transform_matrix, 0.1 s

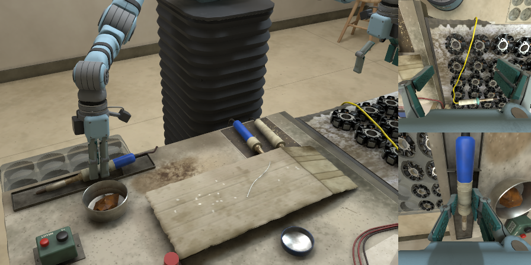R 439 -550 34, 12 -12 -98, 99 0 12, 30. L 553 212 186, 0 0 -100, 0 100 0, 120. Camera 1188 -651 627, -73 37 -57, 45 89 0
right matrix: 0.020 0.992 0.121 0.439 0.992 -0.005 -0.124 -0.550 -0.123 0.123 -0.985 0.034; gripper: 0.030
left matrix: -1.000 0.000 -0.001 0.553 0.000 1.000 0.000 0.212 0.001 0.000 -1.000 0.186; gripper: 0.120

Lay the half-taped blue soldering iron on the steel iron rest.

right matrix: 0.022 0.992 0.122 0.439 0.992 -0.007 -0.126 -0.550 -0.124 0.124 -0.985 0.034; gripper: 0.015
left matrix: -1.000 0.000 0.000 0.553 0.000 1.000 0.001 0.212 0.000 0.001 -1.000 0.186
